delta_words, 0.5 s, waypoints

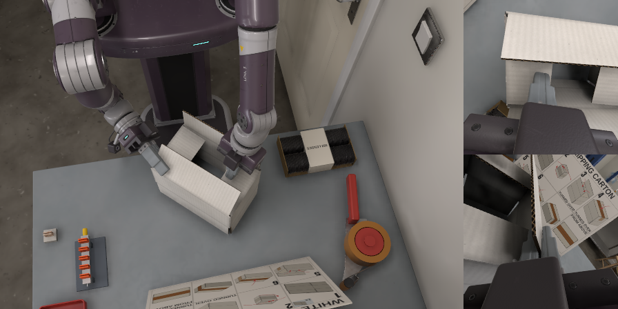R -150 1030 439, 64 25 -72, -35 -74 -57, 7. L 14 1009 420, -20 97 -13, -79 -8 61, 0. Base. Camera 1205, 1 91 42, 100 -1 0

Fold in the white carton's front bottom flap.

R down 1 tipleft 1 close 2 L right 28 up 68 away 52 tipnear 8 cw 7 tipleft 6 B500500500
